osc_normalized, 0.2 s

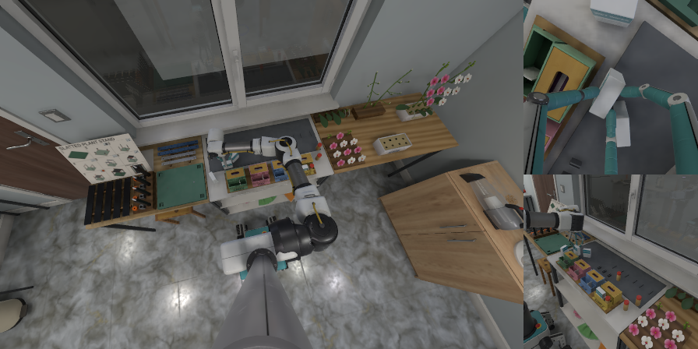R 579 105 871, 0 0 -100, 100 4 0, 33, tips 0 -24 200, 20 11 199, -18 11 199. Base. Camera 39 -16 1930, 35 -8 -93, -22 -97 0

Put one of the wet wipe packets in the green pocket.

[-0.144, -0.018, 0.214, 0.000, -0.001, -0.015, 0.79, 0.000, 0.000, 0.000, 0.000, 0.000, 0.000, 0.000, 0.000, 0.000, 0.000, 0.000, 0.000]
